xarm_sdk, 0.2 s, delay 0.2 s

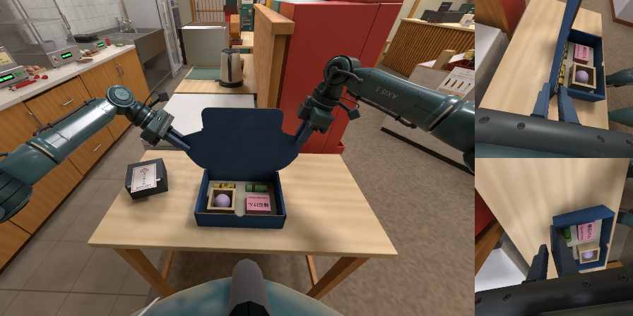R 570 -158 205, 0 27 -96, -100 0 0, 20. L 565 184 183, 1 -72 -70, -100 -2 1, 15. Base. Camera 113 4 535, 75 3 -66, 4 -100 0
right.set_servo_cartesian([570.1, -158.3, 205.2, -180.0, 15.9, -89.9])
right.set_gripper_position(158)
left.set_servo_cartesian([564.7, 184.4, 183.0, 179.6, -45.7, -88.7])
left.set_gripper_position(112)
base.move(0.0, 0.0, 0.0)

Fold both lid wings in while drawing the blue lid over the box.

right.set_servo_cartesian([570.0, -155.3, 196.2, -180.1, 15.6, -89.9])
right.set_gripper_position(0)
left.set_servo_cartesian([565.1, 177.2, 175.7, 179.6, -45.2, -88.8])
left.set_gripper_position(0)
base.move(0.1, 0.0, 0.0)
